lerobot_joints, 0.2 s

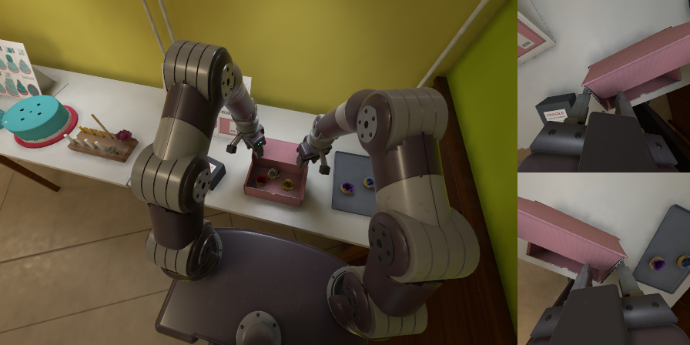R joints -19 25 30 92 5 24 -20, 466 -39 201, 14 9 -99, 57 -82 1, 46. L joints -2 26 23 102 13 22 -45, 466 154 202, 14 -9 -99, -58 -82 -1, 46. Torso joints 798. Base. Camera 8 18 857, 49 13 -86, 26 -97 0
{"right_j1.pos": -19.2, "right_j2.pos": 24.5, "right_j3.pos": 30.3, "right_j4.pos": 91.5, "right_j5.pos": 4.8, "right_j6.pos": 24.4, "right_j7.pos": -19.6, "right_grip.pos": 49, "left_j1.pos": -2.4, "left_j2.pos": 25.7, "left_j3.pos": 23.0, "left_j4.pos": 102.1, "left_j5.pos": 13.0, "left_j6.pos": 21.5, "left_j7.pos": -44.6, "left_grip.pos": 49, "t1.pos": 797.8, "forward.pos": 0.0, "left.pos": 0.0, "turn_left.pos": 0.0}

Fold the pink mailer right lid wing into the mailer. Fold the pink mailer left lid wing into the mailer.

{"right_j1.pos": -19.3, "right_j2.pos": 24.2, "right_j3.pos": 30.6, "right_j4.pos": 91.7, "right_j5.pos": 7.7, "right_j6.pos": 23.9, "right_j7.pos": -21.9, "right_grip.pos": 48, "left_j1.pos": -2.2, "left_j2.pos": 25.2, "left_j3.pos": 23.7, "left_j4.pos": 101.9, "left_j5.pos": 16.1, "left_j6.pos": 21.9, "left_j7.pos": -50.6, "left_grip.pos": 48, "t1.pos": 797.8, "forward.pos": -0.1, "left.pos": 0.1, "turn_left.pos": 0.0}
